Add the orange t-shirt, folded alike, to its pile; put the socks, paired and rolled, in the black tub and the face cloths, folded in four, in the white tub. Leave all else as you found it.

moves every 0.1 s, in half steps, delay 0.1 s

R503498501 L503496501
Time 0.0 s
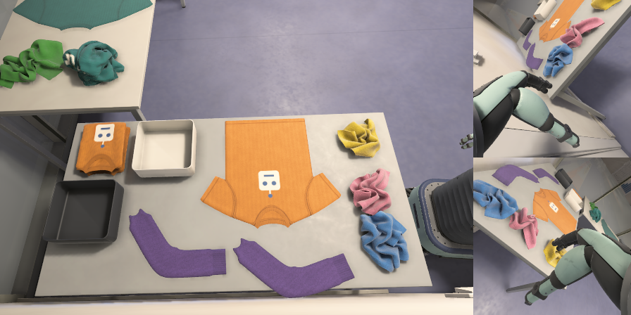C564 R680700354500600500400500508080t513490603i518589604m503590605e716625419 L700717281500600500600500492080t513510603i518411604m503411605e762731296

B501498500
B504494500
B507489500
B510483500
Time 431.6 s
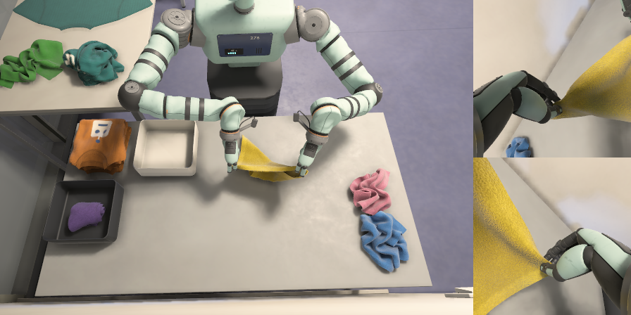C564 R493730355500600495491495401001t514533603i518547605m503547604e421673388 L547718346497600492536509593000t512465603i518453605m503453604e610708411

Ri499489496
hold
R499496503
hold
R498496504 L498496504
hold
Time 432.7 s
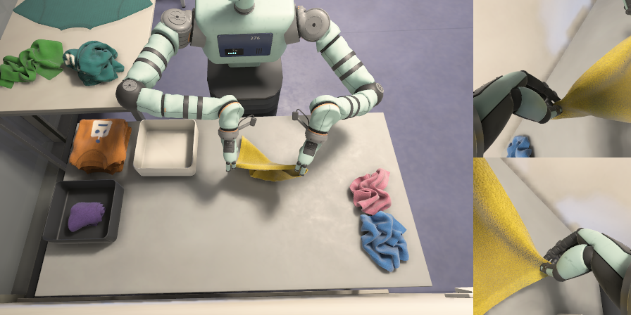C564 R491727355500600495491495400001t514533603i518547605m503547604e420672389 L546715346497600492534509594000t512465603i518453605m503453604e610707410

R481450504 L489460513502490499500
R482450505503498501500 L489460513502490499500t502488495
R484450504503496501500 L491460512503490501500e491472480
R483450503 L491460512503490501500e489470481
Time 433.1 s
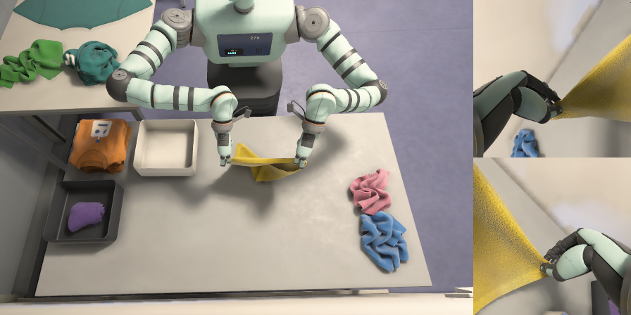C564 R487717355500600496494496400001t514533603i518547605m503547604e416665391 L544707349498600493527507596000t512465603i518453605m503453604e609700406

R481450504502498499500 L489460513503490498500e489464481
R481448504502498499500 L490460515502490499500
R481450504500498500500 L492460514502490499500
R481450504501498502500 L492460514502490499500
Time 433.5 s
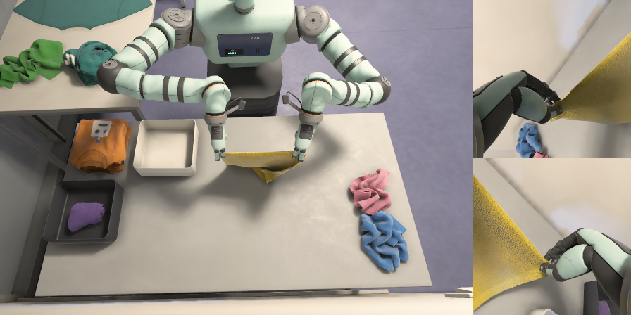C564 R483705356500600497496497400001t515533603i518547605m503547604e410658396 L542698352499600495518505598000t512465603i518453605m503453604e608690402

R481450504503496501500 L491460512503490501500
R481450504 L493460511503490501500
R481450504500498500500 L494460513502490499500
R481450504501498502500 L492460514502490499500
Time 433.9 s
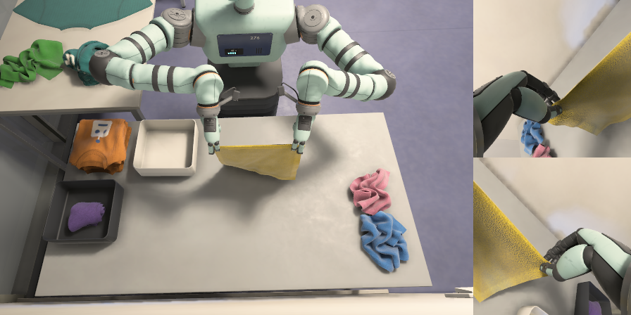C564 R480696356500600498498498400001t515533603i518547605m503546604e408654398 L540691354499600497512503599000t512465603i518453605m503453604e607682400

R480450505501498502500 L492460514503490498500
R479450503501498502500 L494460513503490498500
R479450503503498501500 L495460512503490501500
R479450503502496499500 L495460512503490501500t501488495e488466495
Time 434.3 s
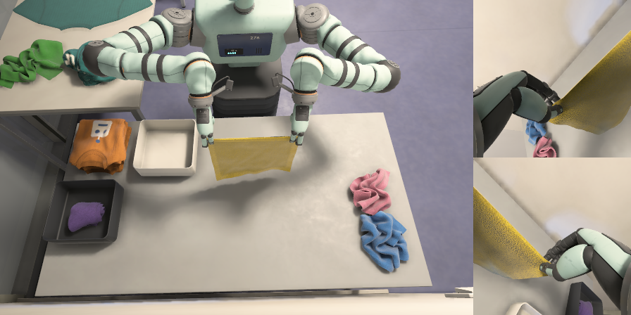C564 R476684357500600500500500400001t515533604i518547605m503546604e405648403 L537682357499600499503501600000t514466603i518453605m503453604e604669399

R480454502 L495462512502490499500
R487470501 L498476508
hold
hold
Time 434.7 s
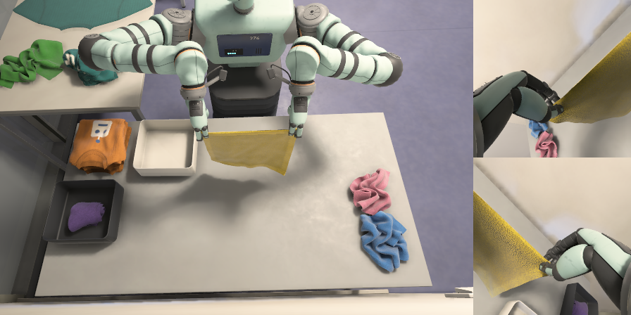C564 R474678357501600500502500400001t516533604i518547606m503545604e403646405 L536678358500600500499500600000t514466603i518453605m503454604e602663399

Rt498514495
R494498501
B494505500
Ri499488495m500497499 B484515500
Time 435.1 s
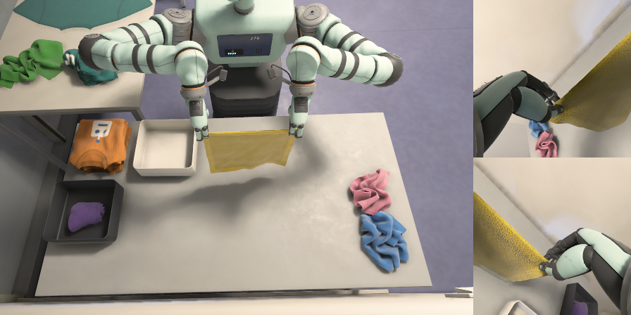C564 R474678357501600500502500400000t517533604i518547606m503545604e404646406 L536678358500600500499500600000t514466603i518453605m503454604e603663400

R500496507499500503500 B473525499
B465532499
B462535500
Rt498514494 B464534500
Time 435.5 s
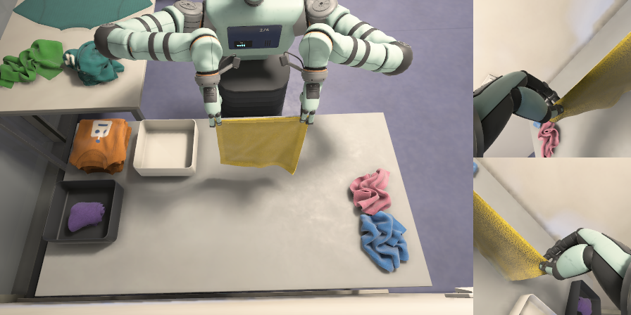C564 R488677373500600500502500400000t517534604i519547606m503543603e417646420 L550677374500600499499501600000t514466603i518453605m503454604e616663414

B470528500
R489506488 B481518500
hold
hold
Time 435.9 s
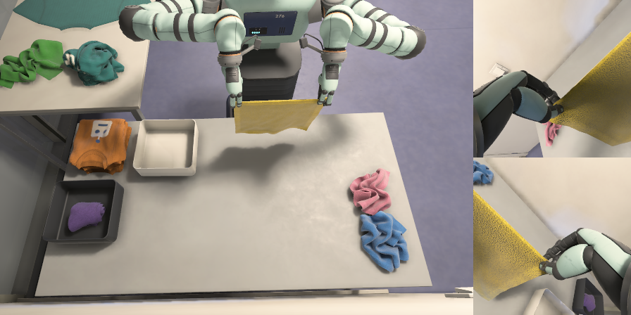C564 R497677382500600500502500400000t517534604i519547606m503543603e425646429 L559677383499600499499501600000t514466603i518453605m503454604e624664422

hold
hold
hold
hold
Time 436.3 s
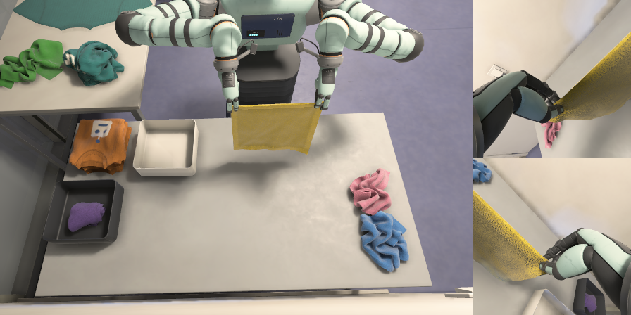C564 R495678381501600500502500400000t517534604i519547606m503543603e425646429 L557678382500600500499500600000t514466603i518453605m503454604e624663422

hold
hold
R497500499500500500500 L497498499
hold
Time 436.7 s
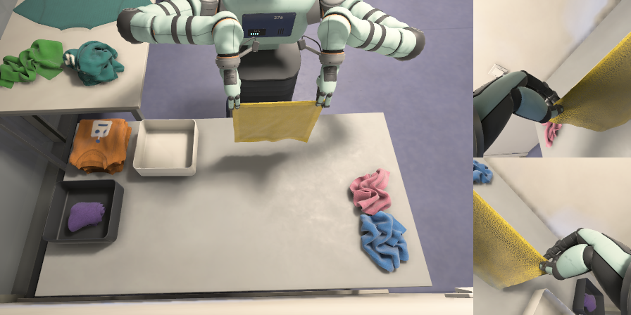C564 R496678381501600500502500400000t517534604i519547606m503543603e425646429 L557678382500600500499500600000t514466603i518453605m503454604e624663422

hold
hold
hold
hold
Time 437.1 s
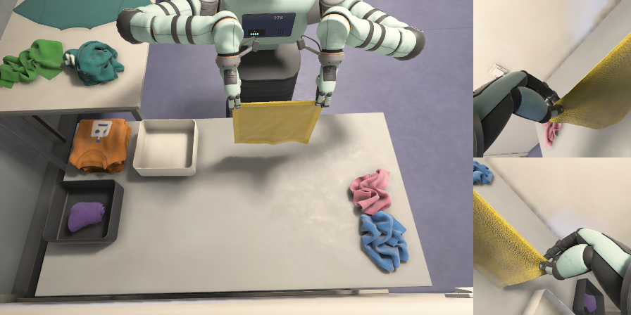C564 R496677381501600500502500400000t517534604i519547606m503543603e425646429 L557677382500600500499500600000t514466603i518453605m503454604e624663422

hold
hold
hold
hold
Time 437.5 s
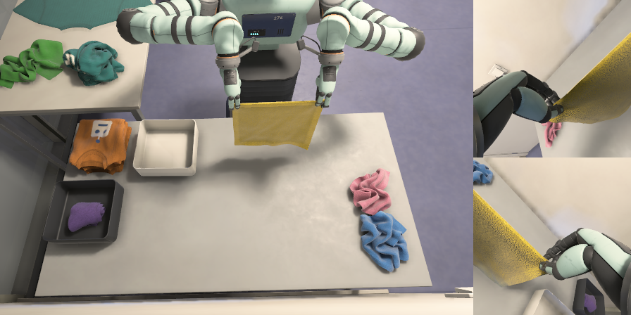C564 R496678381501600500502500400000t517534604i519547606m503543603e425646429 L557677382500600500499500600000t514466603i518453605m503454604e624663422

hold
hold
hold
hold
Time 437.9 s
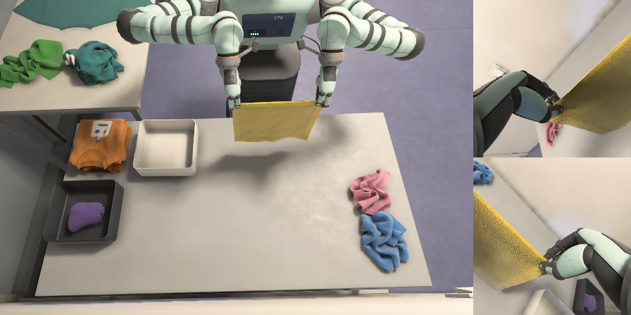C564 R496677381501600500502500400000t517534604i519547606m503543603e425646429 L557677382500600500499500600000t514466603i518453605m503454604e624663422

hold
hold
hold
hold
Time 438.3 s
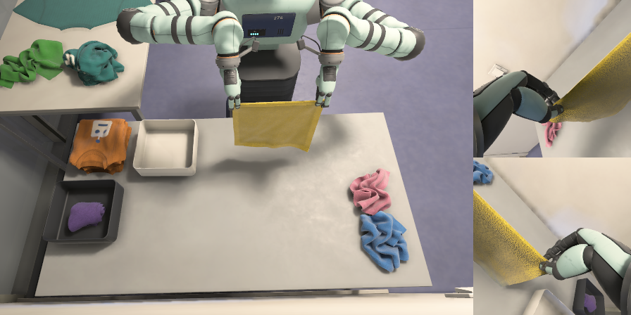C564 R496677381501600500502500400000t517534604i519547606m503543603e425646429 L557677382500600500499500600000t514466603i518453605m503454604e624663422

hold
hold
hold
hold
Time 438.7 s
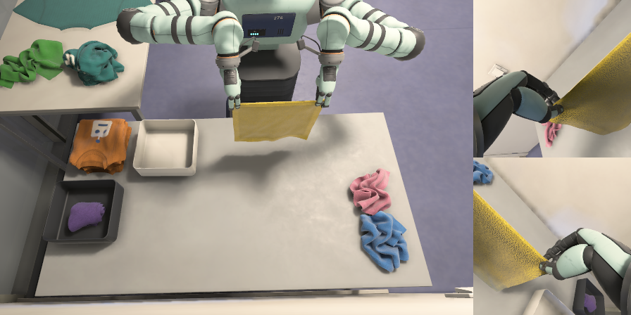C564 R496677381501600500502500400000t517534604i519547606m503543603e425646429 L557677382500600500499500600000t514466603i518453605m503454604e624663422

hold
hold
hold
hold
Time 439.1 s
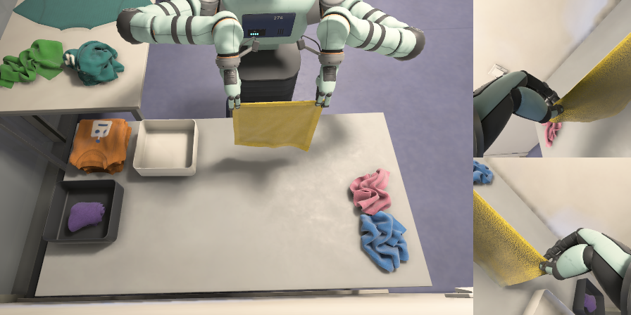C564 R496677381501600500502500400000t517534604i519547606m503543603e425646429 L557677382500600500499500600000t514466603i518453605m503454604e624663422

hold
hold
hold
hold
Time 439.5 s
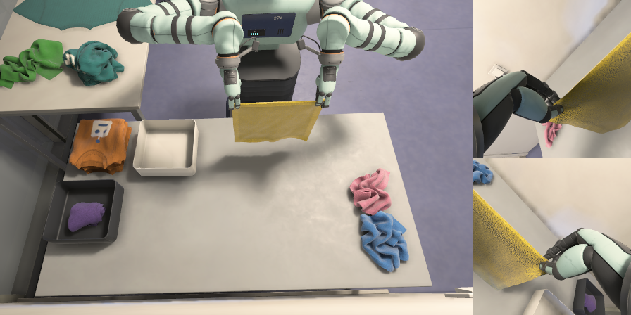C564 R496677381501600500502500400000t517534604i519547606m503543603e425646429 L557677382500600500499500600000t514466603i518453605m503454604e624663422

hold
hold
hold
hold
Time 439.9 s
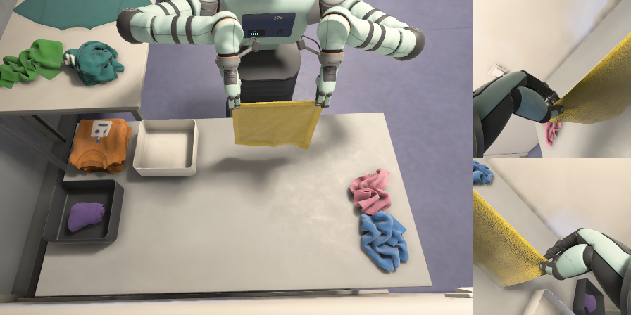C564 R496677381501600500502500400000t517534604i519547606m503543603e425646429 L557677382500600500499500600000t514466603i518453605m503454604e624663422

hold
hold
hold
hold
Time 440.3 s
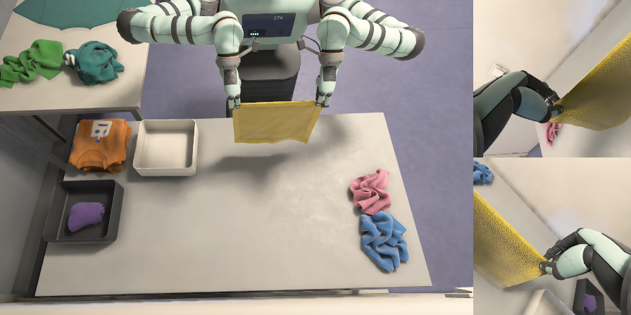C564 R496677381501600500502500400000t517534604i519547606m503543603e425646429 L557677382500600500499500600000t514466603i518453605m503454604e624663422

hold
hold
hold
hold
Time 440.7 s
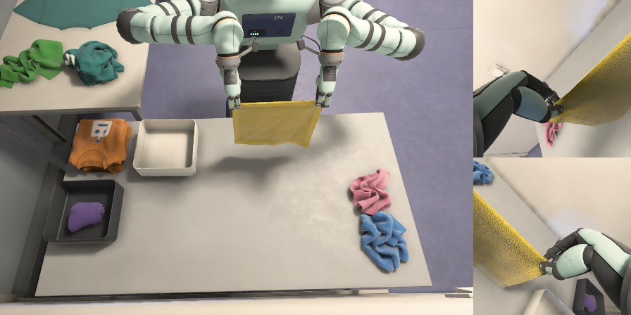C564 R496677381501600500502500400000t517534604i519547606m503543603e425646429 L557677382500600500499500600000t514466603i518453605m503454604e624663422

hold
R497512499 L503512501
R497524499 L503526501
R497530499 L502530499
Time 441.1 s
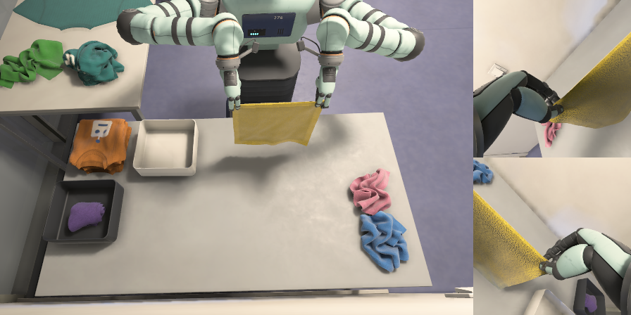C564 R496680381501600500502500400000t517534604i519547606m503543603e424647428 L557680382500600500499500600000t514466603i518453605m503454604e624665422

R497532499 L503530498
R498532497 L503532498
R497532495 L502532496
R497532495 L504532495e501538497
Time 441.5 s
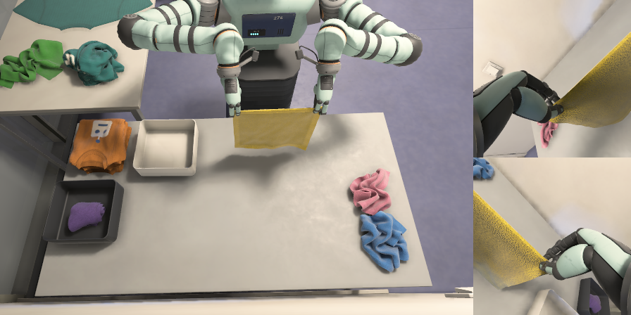C564 R496687380501600500502500400000t517534604i519547606m503543603e424651427 L557687381500600500499500600000t514466603i518453605m503454604e625670422

R499532494 L503532494e498538497
R498534488 L503532489e495538496
R498534480 L503532482
R498534473 L503534473
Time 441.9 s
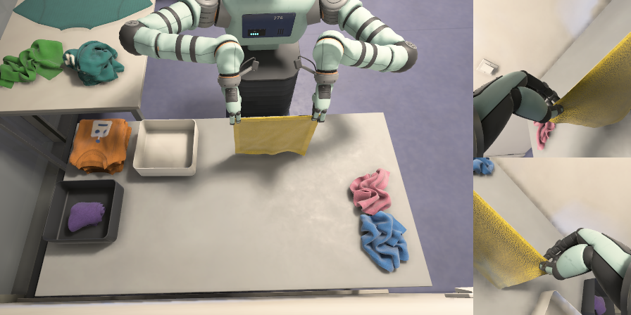C564 R496695377501600500502500400000t517534604i519547606m503543603e424655425 L557695378500600500499500600000t514466603i518453605m503454604e624677421

R497534467 L503534466
R498534460 L505532460
R497534455 L505532456
R498534457 L505534456
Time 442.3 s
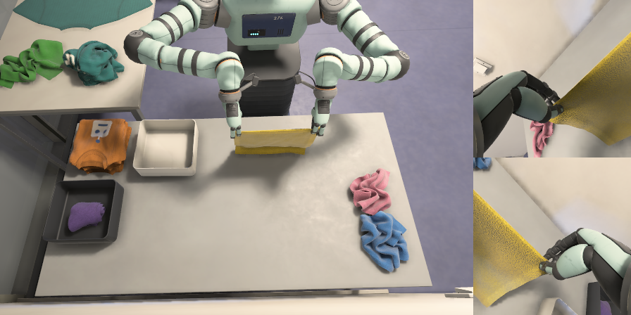C564 R496701370501600500502500400000t517534604i519547606m503543603e425660423 L558701371500600500499500600000t514466603i518453605m503454604e623683420

R498532460 L504534459
R498532460 L503532461e479540496
R498532460 L504532463
R498534460 L505534460
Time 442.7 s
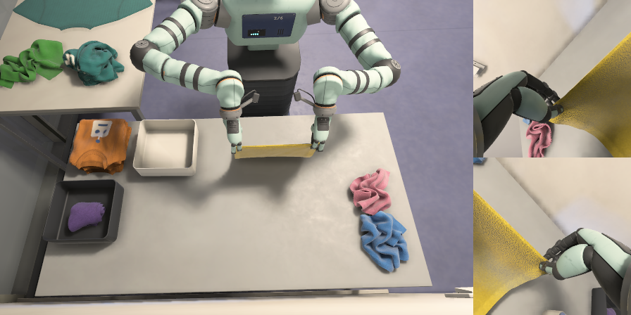C564 R496710359501600500502500400000t517534604i519547606m503543603e429667419 L558710360500600500499500600000t514466603i518453605m503454604e618692419

R498534457 L506534458
R498534457 L506534458
R497534458 L504534459
R498534460 L505532460
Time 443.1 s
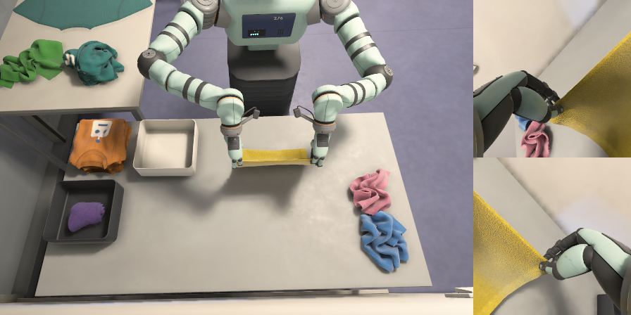C564 R496717350501600501502501400000t517534604i519547606m503543603e434673416 L558717351500600501499499600000t514466603i518453605m503454604e614697418

R497530463498502501500 L504530463
R498528469 L504528467
R498528473 L506528474
R496524481 L503524482
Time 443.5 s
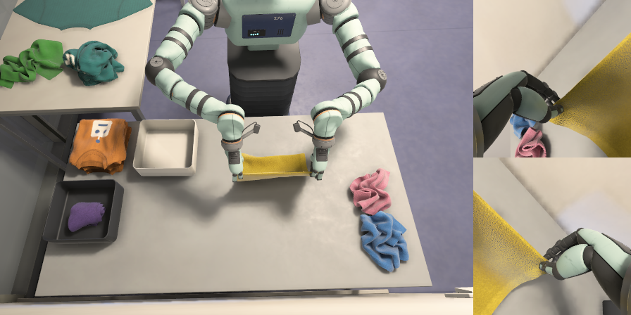C564 R497724342500600500502500400000t517534604i519547606m503543603e438677414 L558724343500600500499500600000t514466603i518453605m503454604e610699417

R497520490 L504522491
R496518498494500501500 L506518499493498500500
R496516505487500501500 L505516504487500498500
R496514509484500500500 L503514510485500497500
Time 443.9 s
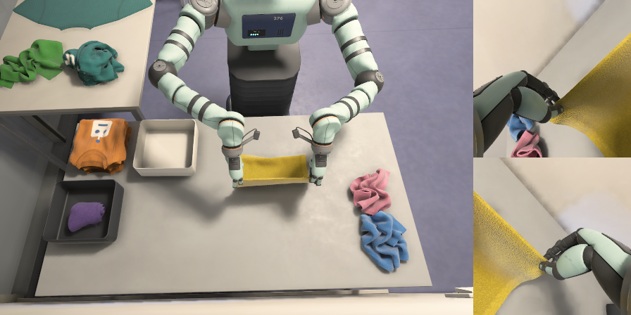C564 R497728341500600496502496400000t517534604i519547606m503543603e438680414 L558728342500600496499504600000t514466603i518453605m503454604e610702418

R496516514484500500500 L503514514484500500500
R497516518485502502500 L504514516484500500500
R496514521485502502500i498487495 L505514520484500500500
R495512524484500500500 L505514525485500497500
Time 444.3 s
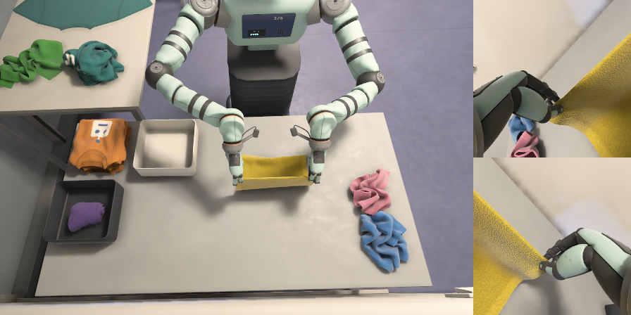C564 R496731343500599486501486401000t517534604i519547606m503543603e435683415 L558731344500599485498515599000t514466603i518452605m503454604e613705421

R496512530484500500500 L503512530485500497500
R497510534484500500500 L502510536484500500500
R497508539484500500500e482512513 L503508537484500500500
R497506543484500500500 L503506542486500499500
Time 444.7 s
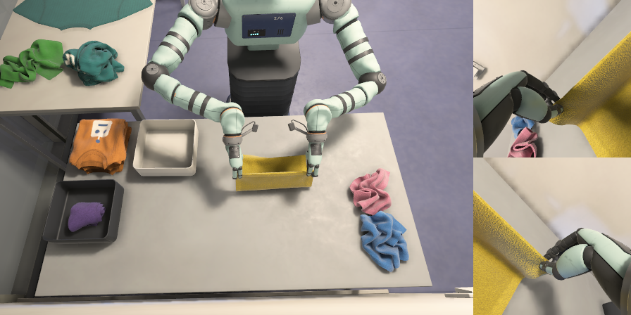C564 R496733350501596472502472404000t517534604i518548606m503543603e429687419 L558733351500596472498528596000t514465603i518452605m503454604e619712427

R496504546487500501500 L504504544486500499500
R496504530491502501500 L503502530
hold
hold
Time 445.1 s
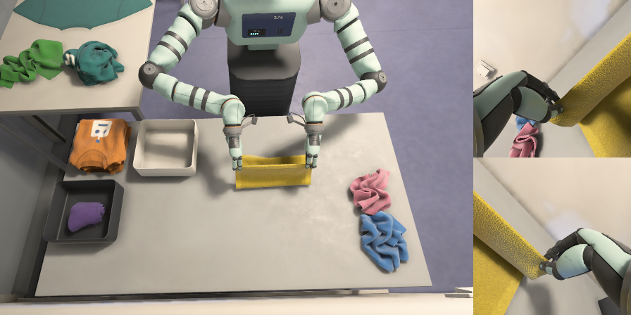C564 R496734356501594465501465406000t517534604i518548606m503543603e427689421 L558734357500594466498534594000t514465603i518452605m503454604e621715431

hold
R498498504 L504498502499500498500
hold
hold
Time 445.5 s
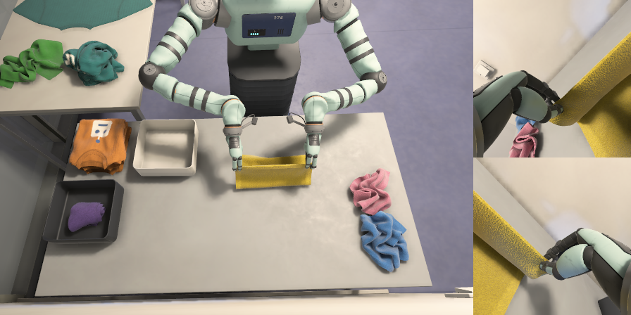C564 R496734356501594466501466406000t517534604i518548606m503543603e427689421 L558734357500594466499534594000t514465603i518452605m503454604e621715431

R498476508504500500500 L504478507503500498500
R498454513507500500500 L504454511508500498500
R497446515510500501500 L504444516509500499500e502472483
R497448518510500501500 L504446519509500499500
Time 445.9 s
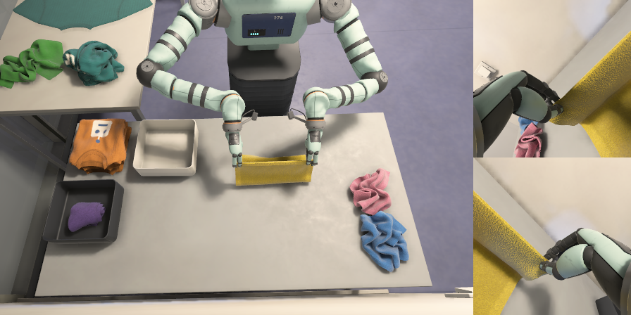C564 R496727358501595470501470405000t517534604i518548606m503543603e426684421 L558727359500595470499530595000t514465603i518452605m503454604e621712428

R497448518510500501500 L504448519509500499500
R498450520510500501500e500460500 L504450519509500499500
R497452523510500501500 L505452520509498499500
R495454524510502501500 L502454524509500499500
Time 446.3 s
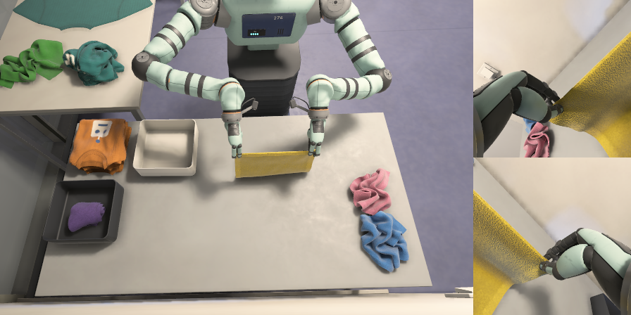C564 R496716362501597477502477403000t517534604i518548606m503543603e425676421 L558716363500597477498523597000t514465603i518452605m503454604e621706425

R496458525510502501500 L503458526511500499500
R498458524509500499500 L503458526511500499500
R496462525509500499500 L503460526509500499500
R495466528508500502500 L503464526509500499500
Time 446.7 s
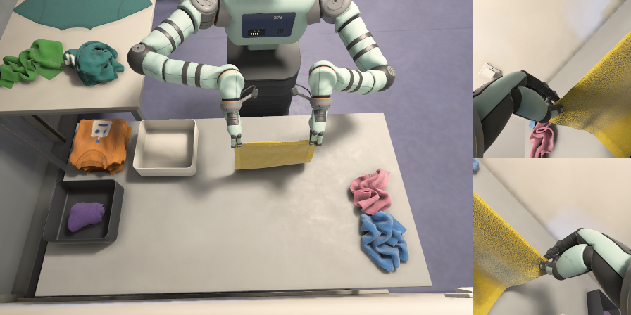C564 R496708367501599484502484401000t517534604i518548606m503543603e424669422 L557708368500599484499516599000t514466603i518452605m503454604e620700423

R499466531508500502500 L503466529509500499500
R497468532507502500500 L504468532507500500500
R496470533505502501500 L504470535506500499500
R497470534505500501500 L502470536506500499500
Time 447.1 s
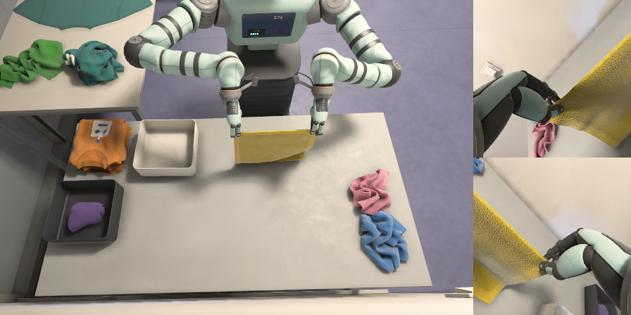C564 R496702374500599489501489401000t517534604i518547606m503543603e423664424 L557702375500599489499511599000t514466603i518452605m503454604e622692422

R496472537505500501500 L503470537504498500500
R498472540505500501500 L502472540504500500500
R497474543505500501500 L503474542507500500500
R495476544506500499500 L504474544507500500500
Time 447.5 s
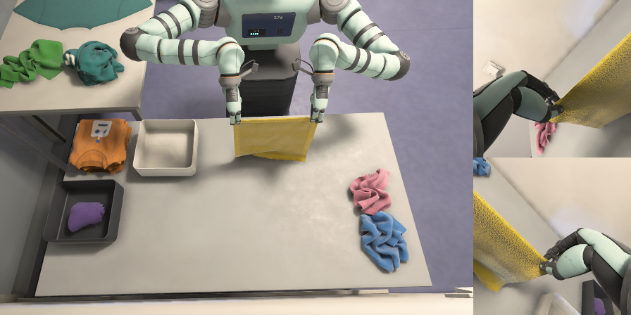C564 R496696382500600492502492400000t517534604i518547606m503543603e422658426 L557696383500600492498508600000t514466603i518452605m503454604e625683422

R496476546506500499500 L502476547506500499500e509464504
R496478546505502501500 L500478548506500499500
R496482549505502501500 L502480547507500500500
R497482550507500500500 L504482551507500500500
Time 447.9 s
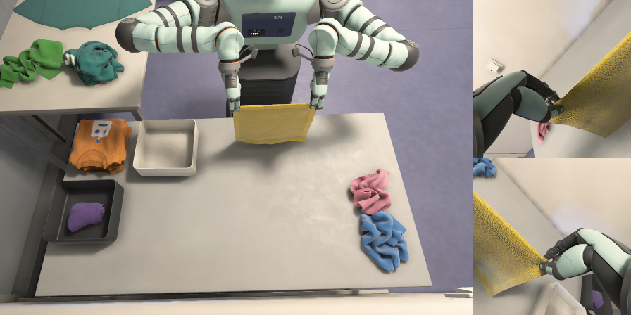C564 R496692392501600496502496400000t517534604i518547606m503543603e421652429 L557692393500600496498504600000t514466603i518452605m503454604e627673423

R498484552505500501500 L503482554506500499500
R497486550505500501500 L501486550506500499500
R496492533 L502492531
R497496511 L502496512
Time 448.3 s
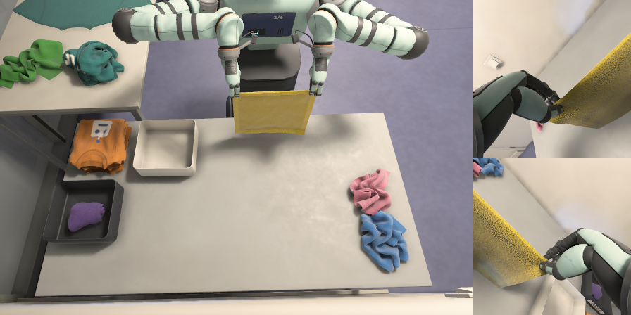C564 R495689402500600499502499400000t517534604i518547606m503543603e420648432 L557689403500600499498501600000t514466603i518452605m503454604e629665425

hold
hold
hold
hold
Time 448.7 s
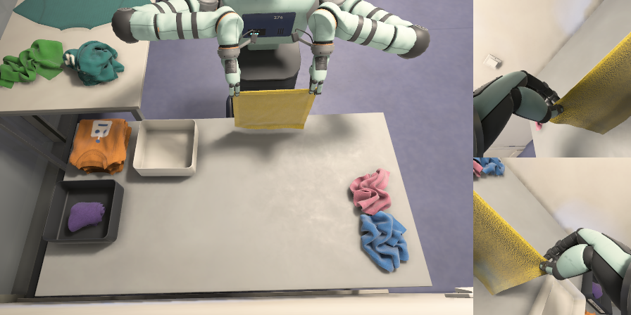C564 R496689401500600500502500400000t517534604i518547606m503543603e420648432 L557689402500600500498500600000t514466603i518452605m503454604e629664426

hold
hold
hold
R497504495 L502504496e500520496
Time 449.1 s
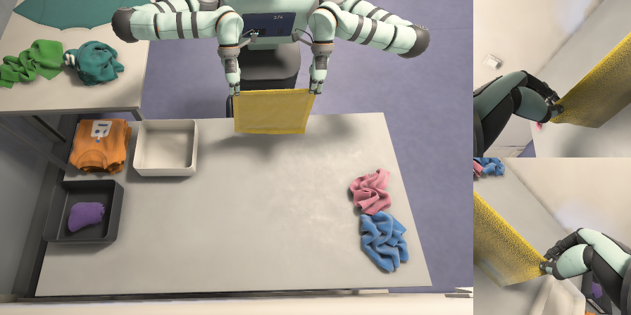C564 R495689402500600500502500400000t517534604i518547606m503543603e420648432 L557689403500600500498500600000t514466603i518452605m503454604e629664426

R497510490 L501510490
R498514485 L503512485
R499514482 L503512482
R498512480 L502512480
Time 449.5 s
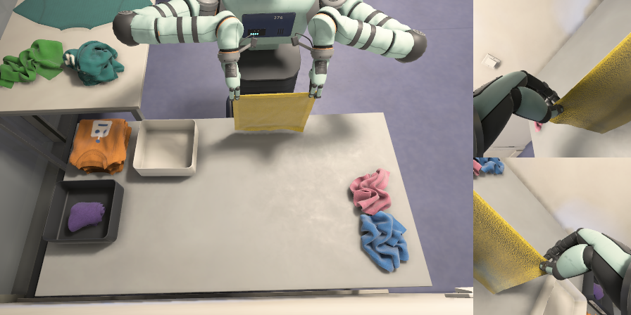C564 R496692398500600500502500400000t517534604i518547606m503543603e420650430 L557692399500600500498500600000t514466603i518452605m503454604e628669424

R497512479 L502512480
R498512476 L502512476
R499512470 L504512470e494542494
R498512464 L503512466e493548492
